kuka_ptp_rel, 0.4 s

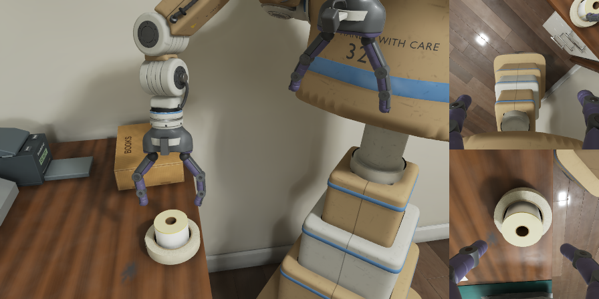R joints 117 -18 140 104 51 0 65, 443 -288 115, 22 15 -96, -58 82 0, 90, tips 0 -54 146, 0 53 147. L joints 159 -21 -124 90 -16 60 -45, 279 -51 337, 0 0 -100, 0 -100 0, 126, tips 0 75 146, 0 -74 147. Torso joints 479. Camera 802 101 552, -69 -49 -53, -58 81 -1

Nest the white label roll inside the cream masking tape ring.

R: PTP_REL {A1 8.33, A2 0.69, A3 -1.37, A4 6.81, A5 1.64, A6 4.56, A7 -5.02}
R: GRIP(90.2)
L: PTP_REL {A1 -0.09, A2 -0.02, A3 -0.09, A4 -0.04, A5 0.02, A6 -0.02, A7 -0.06}
